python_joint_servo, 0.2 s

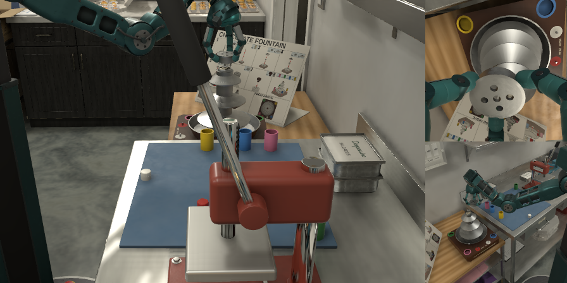R joints -59 53 80 -44 -110 -124, 431 427 1096, 8 7 -99, -94 34 -5, 46, tips 0 -29 152, 28 16 152, -28 16 152. Torso joints 710. Base. Camera 916 -831 1458, -35 83 -43, 92 39 0
arm.servo_j([-1.022, 0.933, 1.389, -0.771, -1.924, -2.173])
arm.gripper.move(0.046)
arm.move_thumb(0.000, -0.029, 0.152)
arm.move_index(0.028, 0.016, 0.152)
arm.move_middle(-0.028, 0.016, 0.152)
torso.move(0.710)
base.move(0.000, 0.000, 0.000)

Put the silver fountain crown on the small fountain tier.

arm.servo_j([-1.094, 0.996, 1.257, -0.776, -1.905, -2.088])
arm.gripper.move(0.031)
arm.move_thumb(0.000, -0.021, 0.150)
arm.move_index(0.018, 0.010, 0.149)
arm.move_middle(-0.017, 0.010, 0.149)
